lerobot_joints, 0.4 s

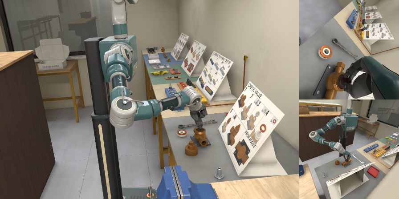R joints 21 64 -36 116 86 -56 -66, 440 -177 89, 31 1 -95, -3 100 0, 11, tips 16 33 124, 24 58 125, 6 60 125, -10 41 58, -21 40 53. Torso joints 752. Base. Camera 365 -1406 684, -12 93 -34, 99 11 -6
{"j1.pos": 21.2, "j2.pos": 63.5, "j3.pos": -35.6, "j4.pos": 115.7, "j5.pos": 86.1, "j6.pos": -56.4, "j7.pos": -66.2, "grip.pos": 11, "thumb_x.pos": 15.5, "thumb_y.pos": 33.4, "thumb_z.pos": 124.3, "index_x.pos": 23.6, "index_y.pos": 58.0, "index_z.pos": 125.4, "middle_x.pos": 5.9, "middle_y.pos": 60.0, "middle_z.pos": 125.1, "ring_x.pos": -9.8, "ring_y.pos": 40.8, "ring_z.pos": 57.8, "little_x.pos": -21.4, "little_y.pos": 40.4, "little_z.pos": 52.5, "t1.pos": 752.2, "forward.pos": 0.0, "left.pos": 0.0, "turn_left.pos": 0.0}

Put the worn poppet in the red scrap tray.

{"j1.pos": 27.7, "j2.pos": 63.3, "j3.pos": -33.9, "j4.pos": 119.0, "j5.pos": 86.8, "j6.pos": -62.2, "j7.pos": -58.5, "grip.pos": 0, "thumb_x.pos": 16.3, "thumb_y.pos": 42.0, "thumb_z.pos": 121.3, "index_x.pos": 22.6, "index_y.pos": 52.9, "index_z.pos": 123.4, "middle_x.pos": 6.0, "middle_y.pos": 55.6, "middle_z.pos": 123.3, "ring_x.pos": -9.9, "ring_y.pos": 41.8, "ring_z.pos": 56.4, "little_x.pos": -20.9, "little_y.pos": 41.0, "little_z.pos": 51.4, "t1.pos": 752.2, "forward.pos": 0.0, "left.pos": 0.1, "turn_left.pos": 0.0}
